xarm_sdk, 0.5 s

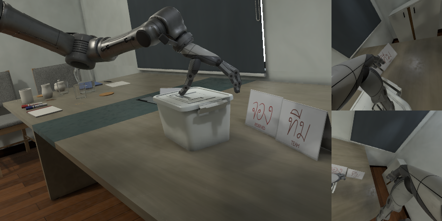R 667 129 565, 0 0 -100, 100 0 0, 104, tips 9 -10 133, 25 112 135, 7 113 135, -11 113 131. L 706 366 178, -4 -5 -100, -100 0 4, 104, tips 7 27 124, 25 -129 124, 7 -129 125, -11 -130 120. Camera 768 -524 373, -21 95 -25, 97 18 -14
right.set_servo_cartesian([666.6, 129.4, 564.6, -179.9, 0.1, 90.1])
right.set_gripper_position(850)
right.move_thumb(8.8, -9.9, 133.1)
right.move_index(24.9, 112.2, 134.9)
right.move_middle(6.5, 112.7, 135.4)
right.move_ring(-11.4, 113.1, 131.4)
left.set_servo_cartesian([706.0, 365.6, 178.0, 177.9, -3.0, -89.9])
left.set_gripper_position(850)
left.move_thumb(6.8, 27.2, 124.4)
left.move_index(25.0, -128.6, 124.5)
left.move_middle(6.5, -129.2, 124.8)
left.move_ring(-11.4, -129.9, 120.3)

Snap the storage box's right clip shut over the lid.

right.set_servo_cartesian([666.7, 129.2, 564.7, -179.9, 0.0, 90.0])
left.set_servo_cartesian([684.5, 388.2, 183.1, 175.4, -2.9, -119.8])
left.move_thumb(6.7, 23.9, 125.8)
left.move_index(24.9, -121.9, 129.2)
left.move_middle(6.5, -123.2, 128.9)
left.move_ring(-11.4, -121.6, 126.3)
